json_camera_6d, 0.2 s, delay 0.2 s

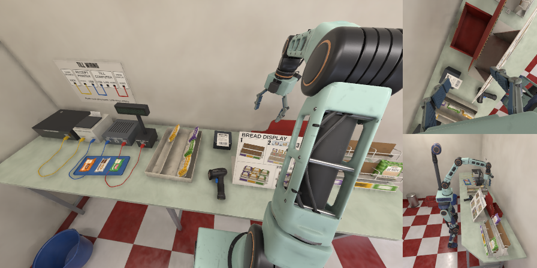R 323 -105 663, 0 69 73, 58 59 -56, 109. Base. Camera 726, 0 -72 -70
{"arm": {"position": [0.323, -0.105, 0.663], "rotation": [0.812, -0.427, 0.399, 0.584, 0.589, -0.558], "gripper": 0.109}, "base": [0.000, 0.000, 0.000]}

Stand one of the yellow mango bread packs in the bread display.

{"arm": {"position": [0.324, -0.105, 0.663], "rotation": [0.812, -0.426, 0.399, 0.584, 0.589, -0.558], "gripper": 0.109}, "base": [0.001, 0.063, 0.000]}
